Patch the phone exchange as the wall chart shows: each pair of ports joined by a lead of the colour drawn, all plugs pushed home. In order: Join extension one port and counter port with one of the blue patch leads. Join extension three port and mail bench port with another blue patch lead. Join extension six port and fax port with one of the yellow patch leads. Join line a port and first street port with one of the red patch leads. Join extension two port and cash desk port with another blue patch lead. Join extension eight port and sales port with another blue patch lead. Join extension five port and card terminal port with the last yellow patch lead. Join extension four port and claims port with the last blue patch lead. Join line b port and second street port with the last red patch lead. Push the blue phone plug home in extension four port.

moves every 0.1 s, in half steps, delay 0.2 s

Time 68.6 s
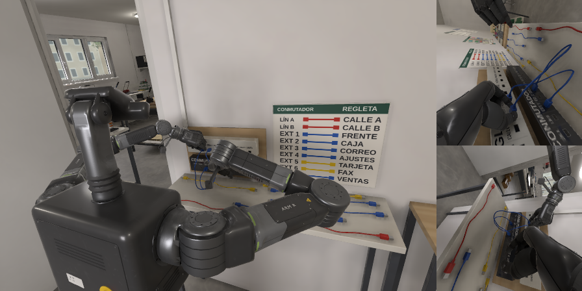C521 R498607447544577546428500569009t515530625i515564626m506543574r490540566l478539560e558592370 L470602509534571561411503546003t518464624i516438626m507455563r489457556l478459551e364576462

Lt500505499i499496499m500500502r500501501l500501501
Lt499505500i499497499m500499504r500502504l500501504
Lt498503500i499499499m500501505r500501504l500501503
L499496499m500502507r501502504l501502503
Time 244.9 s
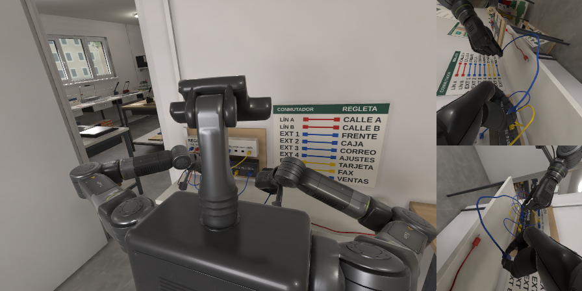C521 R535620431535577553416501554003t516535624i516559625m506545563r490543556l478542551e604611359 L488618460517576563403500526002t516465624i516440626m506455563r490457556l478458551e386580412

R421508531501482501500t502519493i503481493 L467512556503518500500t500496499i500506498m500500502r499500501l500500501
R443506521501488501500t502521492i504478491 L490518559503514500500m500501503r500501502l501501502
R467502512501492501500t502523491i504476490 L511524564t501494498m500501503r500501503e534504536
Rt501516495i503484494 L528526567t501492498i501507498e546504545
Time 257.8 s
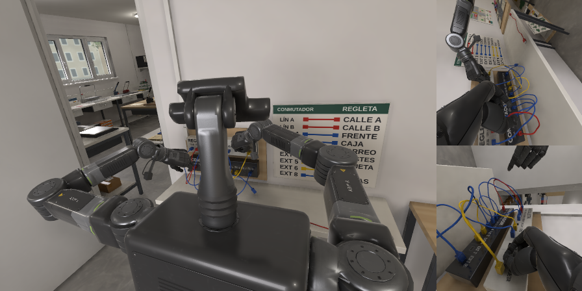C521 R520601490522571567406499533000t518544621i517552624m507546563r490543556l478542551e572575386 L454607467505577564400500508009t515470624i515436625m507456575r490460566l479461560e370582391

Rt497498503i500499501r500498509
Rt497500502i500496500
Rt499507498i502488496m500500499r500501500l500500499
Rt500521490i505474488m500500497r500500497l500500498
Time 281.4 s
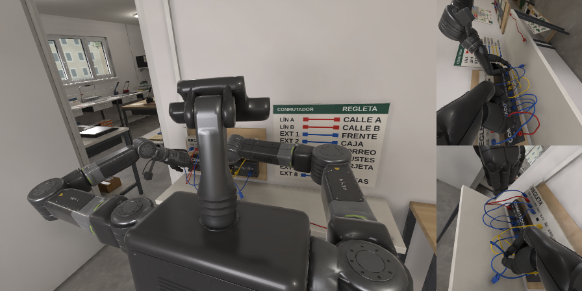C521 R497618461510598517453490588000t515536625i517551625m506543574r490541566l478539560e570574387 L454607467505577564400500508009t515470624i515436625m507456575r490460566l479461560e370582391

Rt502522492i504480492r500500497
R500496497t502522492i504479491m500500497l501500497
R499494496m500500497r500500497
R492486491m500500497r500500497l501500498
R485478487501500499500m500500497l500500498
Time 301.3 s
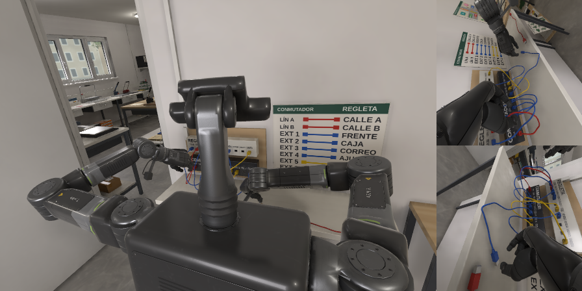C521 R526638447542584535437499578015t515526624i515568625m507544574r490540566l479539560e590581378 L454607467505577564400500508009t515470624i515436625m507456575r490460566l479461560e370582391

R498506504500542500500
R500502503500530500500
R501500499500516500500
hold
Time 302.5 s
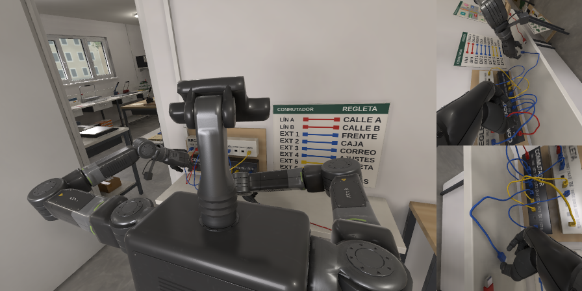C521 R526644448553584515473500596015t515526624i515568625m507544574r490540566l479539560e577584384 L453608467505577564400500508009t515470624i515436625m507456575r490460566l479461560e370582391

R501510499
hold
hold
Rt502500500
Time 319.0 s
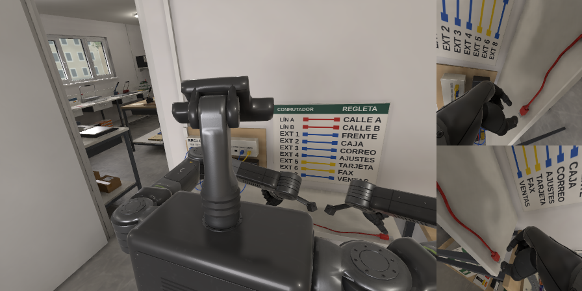C521 R620639394550584479539500592013t515527624i515567625m506543574r490540566l479539559e627582316 L534639433450584523458500409013t515473624i515433625m507456575r490460566l479461560e475585430

hold
hold
R499508499500502500500 L499508499
R500518500500504500500 L499518499499500499500e501504499
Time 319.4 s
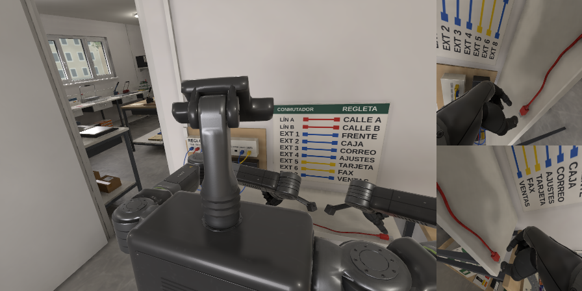C521 R620639394550584479539500592013t515527624i515567625m506543574r490540566l479539559e627583316 L534639433450584523458500409013t515473624i515433625m507456575r490460566l479461560e475589430

R500532500499504499500 L497534497e506500497
R500540500499504499500 L499540499e509492497
R497536500 L499536499e510494496
R497522500 L499522499e509494497
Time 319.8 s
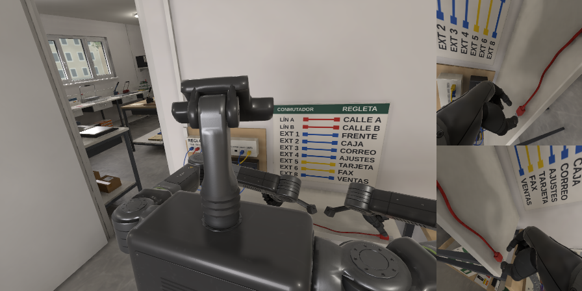C521 R620642394550584478541500591013t515527624i515567625m506543574r490540566l479539559e627584317 L534642433451584522458500409013t515473624i515433625m507456575r490460566l479461560e475589430

R497510497 L497510497e506496497
hold
Rt501499500
R499506499
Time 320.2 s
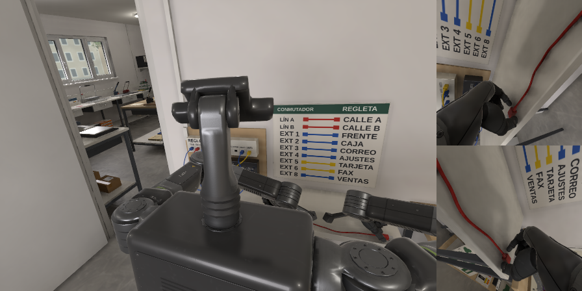C521 R620647395550584477542500591013t514528624i515567625m506543574r490540566l479539559e627586319 L534647433451584523458500409013t514473624i515433625m507456575r490460566l479461560e477588430

Rt502499500 Lt501501500
Rt501504500i500495500 Lt501495500i501505500
Rt501505500i501491500 Lt501496500i501510500
Rt501502500i500497500
Rt502516496i503483495m500500499r500500499l500500499 Lt501496500i501507499
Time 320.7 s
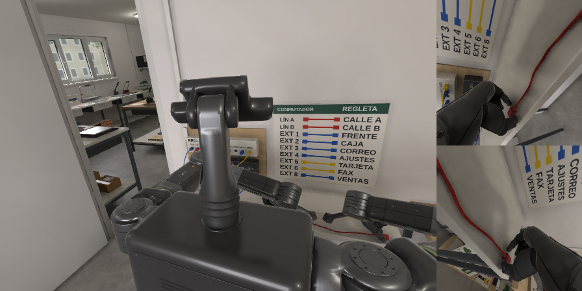C521 R620647395550584477542499591012t514528624i515566625m506543574r490540566l479539559e627586319 L535647432451584523458500409012t514471624i515433625m507456575r490460566l479461560e477587429

R497506494t504531488i506469486m500500497r500500497l500500497 Li501506499
R497504494t506539480i509460478 L496504496t500497500
R496498496m500500497r500500497 L496498496t500501500i500503499
R496488496t505534481i508463478m500500497r500500497l501501498 L499488496t501487496i503517495m500501498r500499498l500500499e503484500
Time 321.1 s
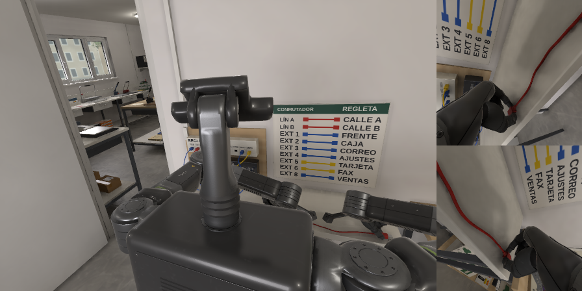C521 R620647395550584478542499591000t515536623i516560625m506543573r490540565l479539558e627586319 L535647433451584523458501409005t515467624i515438626m507456575r490460566l479461560e477587430

R493468496m500500497l501501498e502484496 L499468496t503476490i505527488m500500497r500500497l501500497e509460497
R492444494t504531484i507465481m500500497r500500497l501501498e502474493 L500446492t503477491i504522491m500500497e509432495
R486428494500498500500t503524489i505472487m500500497r500501497l500500498 L496430487500502500500t502485495i502513495m500500497r500500497e503422494
R479420492500494500500t502516494i503479492m500500497l500500498 L490420487500506500500t501487496i501512496m500500497r500500497l501500497e497416491
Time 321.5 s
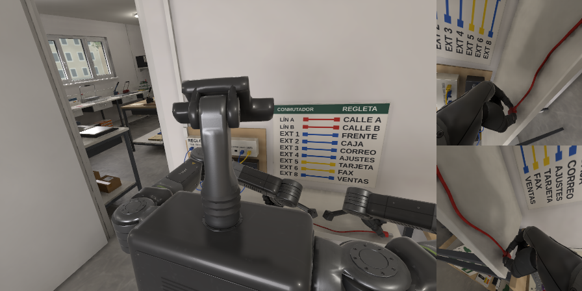C521 R620644395550584477542500591000t515538623i516560625m507544569r490540561l479540555e627585319 L535644432451584523458500409001t515466624i516442625m507456572r490460564l479461558e477584430

R466422499501482499500t502510497i502485495m500500497r500501497l500500498 L485422490501518501500i501511496m500500497e477418497
R449428507502466496500t502509497m500500497l500501498 L476426495503534500500t502488496m500500497r500500497e452428504
R429440515502448496500i502487495r500501498l500501498 L466442499504550502500t502489497i502511497m500500497r500500497l500500498e428446514
R415448523500436494500t501511496i502488496m500501498 L462450506504562502500i502510497m500500497l500500498e405456516
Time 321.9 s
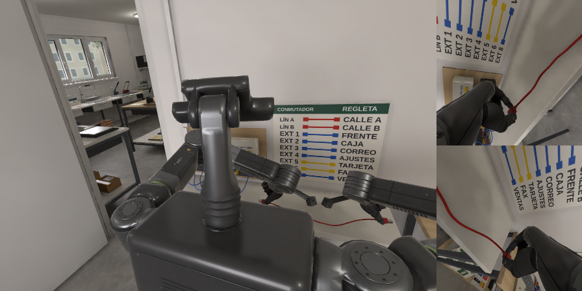C521 R616630394551584480537499593001t515536623i516560625m507544565r490541558l478541553e627579316 L534630430452584526453501412002t515466624i516441625m507456569r490460561l479461555e476567428

R407456530502428493500t501515494i502485494r500501499 L457458507506570503500i502511496m500500497r500499498e385474518
R404460533503422494500t502520492i504480492r500502499 L454458510506576503500t502487496i502513495m500500497l500499498e364492516
R407458533503422494500t503525489i505476489 L456458512507576502500t502486495i502514495r500499499e350498508
R409456532503424494500t504529487i506471486 L456456512506574500500t502484494i502515494m500499498r499499499
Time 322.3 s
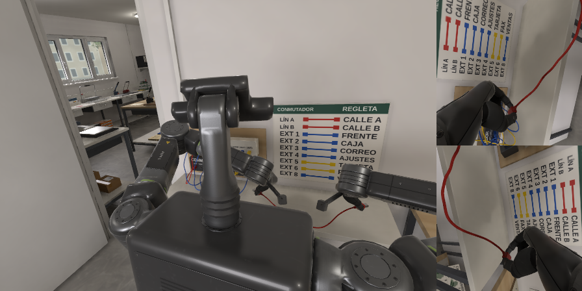C521 R598619400558581508488498599002t515535623i516559625m507545563r490542556l478541551e627575315 L526619432469582549417502444002t515466624i516441625m507456565r491460558l479461553e457558432

R407460533502422496500t504531484i505468482 L453462512504576502500t502482493i503517493l500499499
R409458534502422496500t505533483i507467482 L453460514504576502500t502480492i503520492r499499499
R416460533504428496500t505532484i507468483 L457462516504572502500t502479492r500499499
R421464531503434497500t505531485i506469483 L460464516504564502500i504521491l500499500
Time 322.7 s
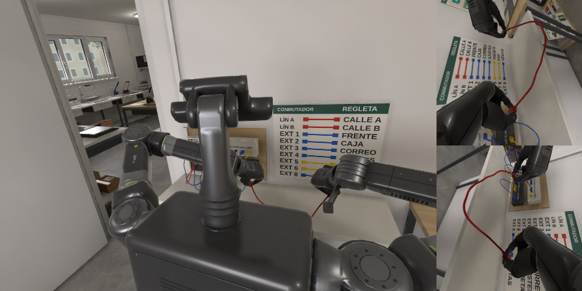C521 R579611408548579539439499579000t514536623i516559625m507545562r490543556l478542551e627573316 L519611435497579561400502494002t516465624i516441625m507455563r490459557l479459551e426558431

R439470525503446497500t505529485i506470484 L470470515503552500500r500498499
R460478519501462499500t505528486i506471485 L481478509503536500500e457502475
R479488509500478500500t504527487i505472486e495490513 L491488505501520499500
Rt504523490i505475489 L496494501500508500500t502483494i503517493
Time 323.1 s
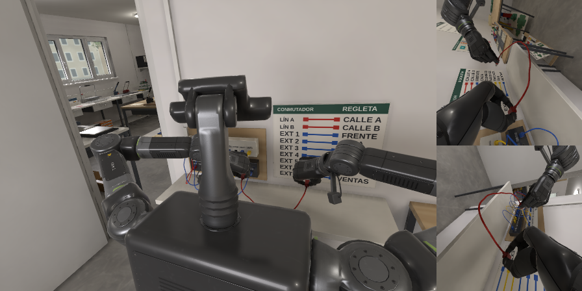C521 R565605414532577556413500549000t515536623i516559625m507545562r490543556l478542551e626570321 L513605438520577560405500532002t515465624i516441625m507455563r490458556l478458551e403561423

Rt503516494i503483493m500501499 Lt501490497i501511497
Rt502510497i502489496l500501499 Lt501492497i501508497
hold
Rm500500501 Lt501492498
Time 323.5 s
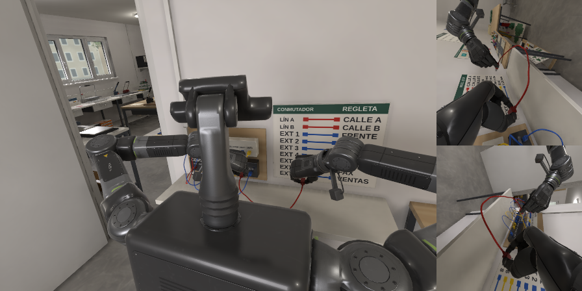C521 R562603416526577559409500541001t515536623i516560625m507545562r490543556l478542551e625568323 L512603438526577558409500541002t515465624i516441626m507455563r490457556l478458551e400561421

Rt502512496i502488496 Lt501490497i501510497
Rt502514495i502487495l501499501 Lt501487496i502513496
R501500499t502515495i502485495 L500498497
Rt502516495
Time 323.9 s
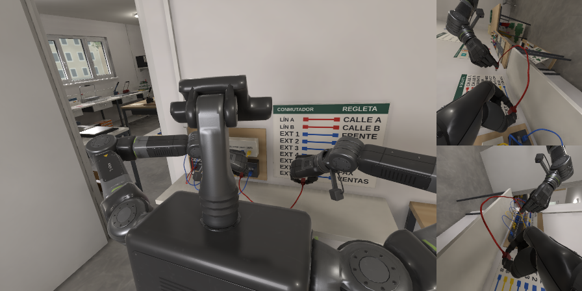C521 R562603416526577558409500541002t515535623i516560625m507545562r490543555l478542550e625568323 L512603438526577558409500540003t515465624i516441625m507455563r490457556l478458551e400561421

Ri503484494 Lt502488496i502512496
R499498499
Rt502514495i503484494
Lt501489497i502511496
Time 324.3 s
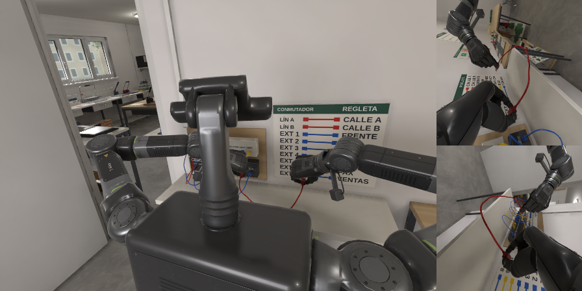C521 R563603416526577558409500541002t515536624i516560625m507545563r490544556l478541551e625568323 L512603438526577558409500540002t516465624i516441625m507455563r490457556l478458551e401561421

Rt502513495i502486495 B500501500
B500507500
B500520500
B501535500
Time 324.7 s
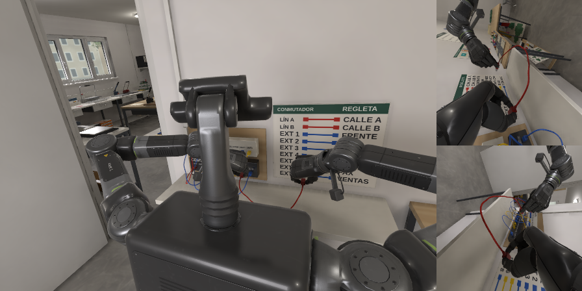C521 R563603416526577558409500541002t516536623i516560625m507545563r490544556l478541551e625568323 L512603438526577558409500540003t516465624i516441625m507455563r490457556l478458551e401561421

L487500504 B501547501
B501556502
B500559501
B501560501
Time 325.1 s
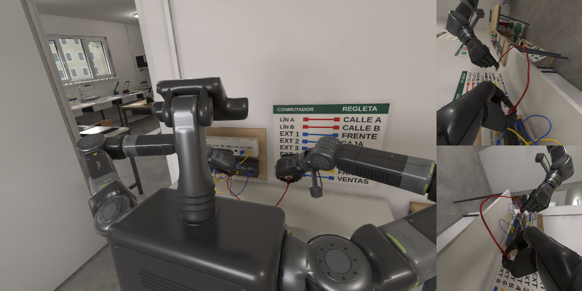C521 R549603423526577559409500540002t516536623i516560625m507545563r490544556l478541551e614568329 L498603445526577558408500540002t516465624i516441625m507455563r490457556l478458551e389561426

B501554501
B501546501
B500535500
L504498496 B500520500
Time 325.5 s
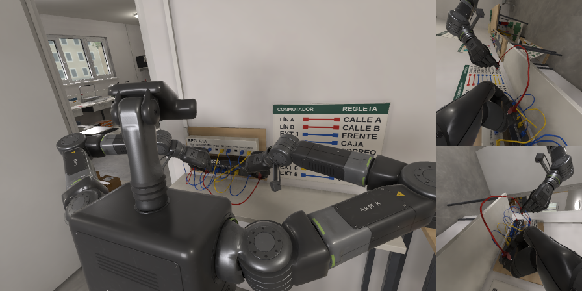C521 R526603433526577559408500540002t516536623i516560625m507545563r490544556l478541551e592568339 L476603455526577558408500540002t516465624i516441625m507455563r490457556l478458551e367561436

L507498493501500501500
hold
hold
hold
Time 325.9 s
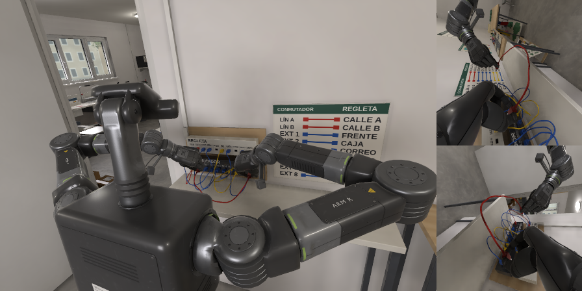C521 R520603436526577559408500540002t516536623i516560625m507545563r490544556l478541551e583569342 L469603458526577558408500540002t516465624i516441625m507455563r490457556l478458551e359561440

L491498503
hold
hold
hold
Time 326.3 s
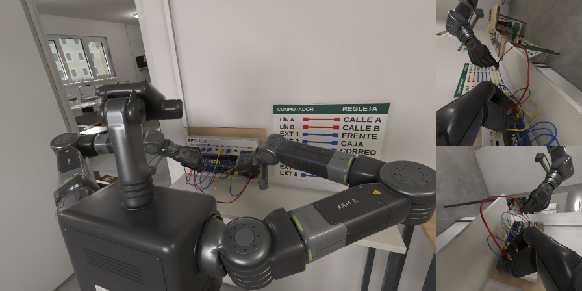C521 R520603436526577559408500540002t516536623i516560625m507545563r490544556l478541551e584568343 L470603458525577559408500540002t516465624i516441625m507455563r490457556l478458551e359561440

hold
R491502503 L494502503
R480508508 L487506512
R459518517 L474516525501500499500
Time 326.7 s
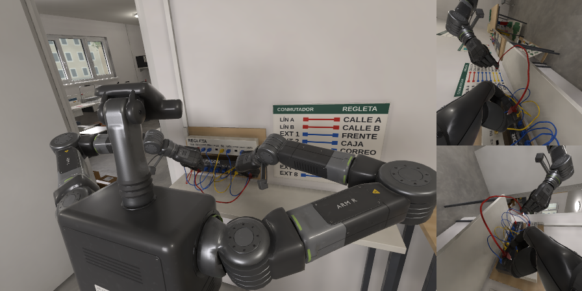C521 R520603436526577559408500540002t516536623i516560625m507545563r490544556l478541551e583568343 L470603458525577559408500540002t516465624i516441625m507455563r490457556l478458551e358561440

R441528525 L462524539
R421538536 L451532553501500499500
R408544543 L443536562503500500500
R403548546t502515495i502484494e452518609 L438538565504500499500
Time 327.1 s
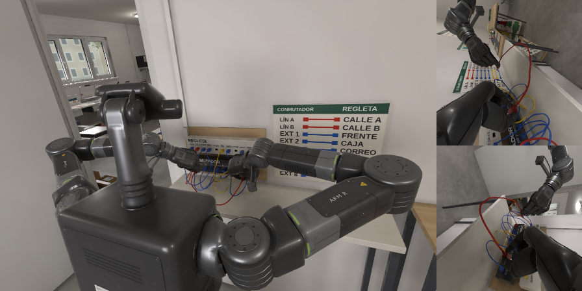C521 R511608440526577558408500540002t516536623i516560625m507545563r490544556l478541551e581569351 L464607464526576559408500540002t516465624i516441625m507455563r490457556l478458551e354565438

R404546544t503519493i503480492e441520606 L440538565
R413542539t503522491i503477490 L450540564
R427534531t503525489i504474488 L464536564503500500500
R451524521t504528487i502471485 L487534565
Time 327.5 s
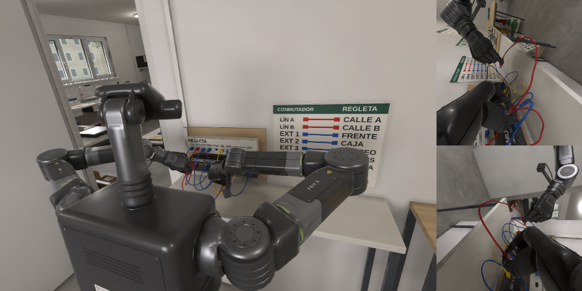C521 R494617449526577558408500540002t516536623i517560625m507545563r490544556l478541551e572572373 L453615476526575560408500540002t516465624i516441625m507455563r490457556l478458551e346572433

R470514512t507526488i498473486 L508530567503500500500e528504526
R487506504t508518493i500481492m500500499l500501499 L527528566t500490497e544502538
R497500500t508512496i501489496 L535528566e554506542
Rt505512496 L537526562e550514538
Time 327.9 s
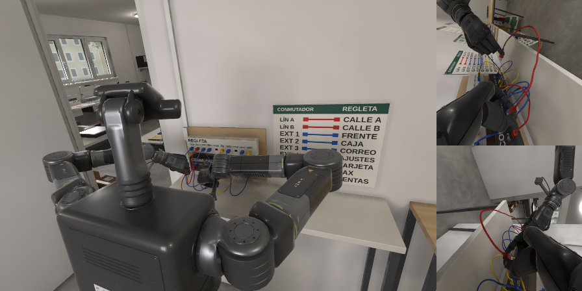C521 R483623454526577558409500540001t512536623i517559625m507545563r490544556l478541551e563576384 L449622490527575561408500540002t516465624i516441625m507455563r490457556l478458551e348575435

Rt502511496i502490497 L531520553t501489497i502513496e549512534
Rt499511497m500500501l500500501 L523516539t501490497i502512496
Rt499512496i502488496 L518506527
L510502513t501488497i502513496
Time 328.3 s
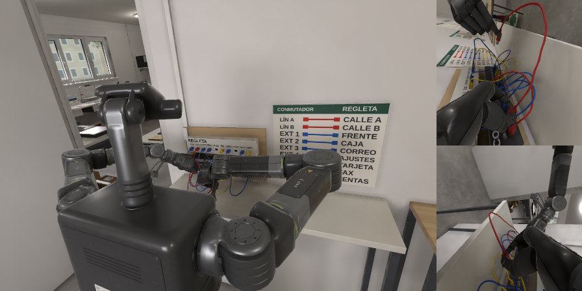C521 R482623454526577558408500540002t519536623i516560625m507545562r490543555l478542550e563577385 L457629504527575561409500540003t516466624i516441625m507455563r490457556l478458551e359577443

Ri502486495 L506500506t501486496i502515495
L503498500t501484495i502517494
Lt500490497i501511497
Lt500491497i501510497
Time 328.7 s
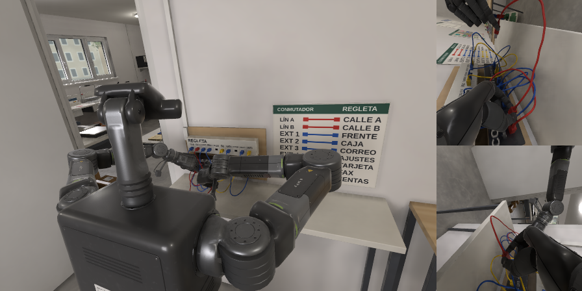C521 R482623454526577559408500540002t517536624i516560625m507545563r490544556l478542551e563576385 L458630507527574561409500540002t516466624i516441626m507455563r490457556l478458551e362579445

Lt500492498i501509497
Lt500493498i501508497m500500501r500501501
Lt500494499i501507498m500501502r500501502l501501501
Lm500501503l501501502
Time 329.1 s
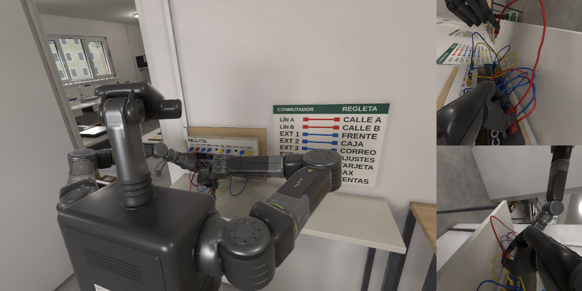C521 R482623454526577559408500540002t517536624i516560625m507545563r490544556l478542551e563576385 L458630507527574561408500540003t515466624i516441626m507455563r490457556l478458551e362579445

R503498497t499512496 L503496497r500501502
Lm500500502l500500502
Lr500500502
Lm500500502l500501501
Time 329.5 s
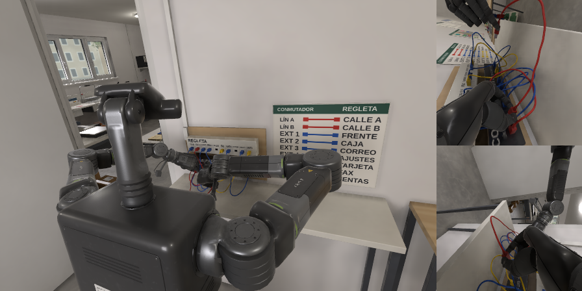C521 R482623454526577559408500540002t517536624i516560625m507545563r490544556l478542551e563576385 L459630507527574561408500540003t515466625i516441626m507456566r490458558l479459553e362579445

Lr500500501
hold
L504498499t501490497i502511497l501500501
L507498502499498496500t502485495i503516495m500500499r500500499l500499500
L511498503t502482494i503518493m500500497r500499498l500499498
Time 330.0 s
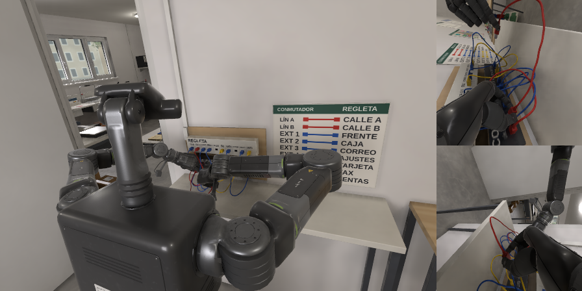C521 R482623454526577559408500540002t516536624i516560625m507545563r490544556l478542551e563576385 L459630507527574561408500540003t515466625i516441626m507456568r490458560l478460554e362578445

L511500506497498497500i503519493r500499497
L513500507499500499500m500500497l500499498
L511500509m500499498r500499498l500499498
L510498507
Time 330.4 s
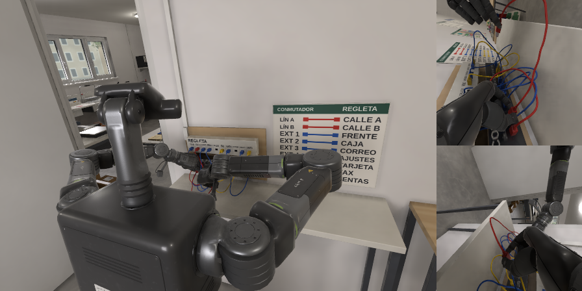C521 R482623454526577559408500540002t516536624i516560625m507545563r490544556l478542551e563576385 L460630508528574561408502539002t515466625i516442626m507456565r490458558l478459553e364579446

L508498506501502499500
L504496507501504499500t502478492i503522491
Rt499512496 L500494508504506499500t503475490i504525489
L500492511504506499500t503471488i504528486
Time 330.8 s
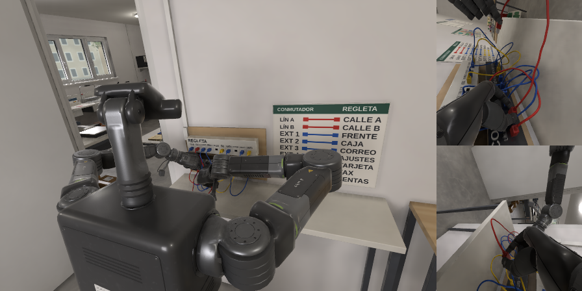C521 R482623454526577559408500540002t516536624i516560625m507545563r490544556l478542551e563576385 L462630509529574561408503540002t515466625i517442626m507455563r490457556l478458551e365581447

L500490511504506499500t503468486i503531484
R501498499 Lt503465484i506534482
L500492508501502499500t504464482i507535480
Lm500500499
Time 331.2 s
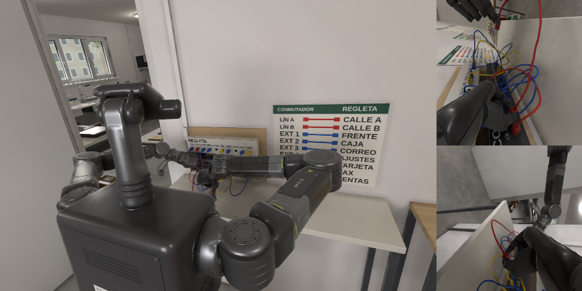C521 R482623454526577559408500540002t515536624i516560625m507545563r490544556l478542551e563576385 L462630510532572561410503544002t516466625i516443626m507455563r490457556l478458551e366583447

Lt504464482
hold
hold
L501494507503498497500
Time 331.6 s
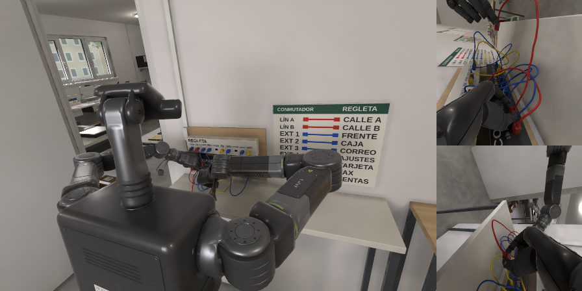C521 R482623454526577559408500540002t514536624i516560625m507545563r490544556l478542551e563576385 L462629511534571561411503546001t516465625i516442626m507455563r490457556l478458551e365583447

L503496511506498497500
L504496516509498495500
L505496520510498496500
L506498524507498496500
L508498526506498497500
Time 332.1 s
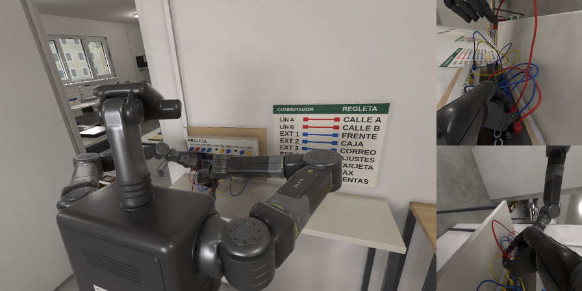C521 R482623454526577559408500540002t514536624i516560625m507545563r490544556l478542551e563576385 L462629511535569564411503546001t516465625i517442626m507455562r490457556l478458551e365584447

L507498521
L502498517
hold
hold
